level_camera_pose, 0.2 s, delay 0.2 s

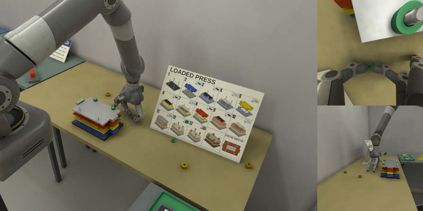R -76 782 985, -1 100 2, -70 -2 71, 10, tips 0 -19 158, 30 113 167, 0 14 160, -30 107 170. Base. Camera 794, 4 58 81, 100 -7 0
R481695496499600502430498571010t500500500i500500500m500500500r500500500 B500500500

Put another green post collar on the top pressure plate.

R481692496499600502430498571000t500510495i500497503m500485492r500492504
